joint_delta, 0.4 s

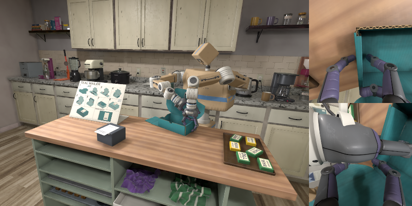R joints 86 13 -87 81 -36 22 -111, 414 113 111, -11 86 -49, 6 -49 -87, 48, tips 0 -29 146, 0 36 147. L joints 110 -5 -123 61 -69 35 -114, 464 105 27, -5 0 -100, 0 -100 0, 26, tips 0 22 146, 0 -21 147. Torso joints 445. Base. Camera 1370 550 468, -74 -61 -27, -64 77 3

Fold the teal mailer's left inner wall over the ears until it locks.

R521535515534481512515506t500500500i500499501 L500504504508500494504501t500500500i500500500 B500500500
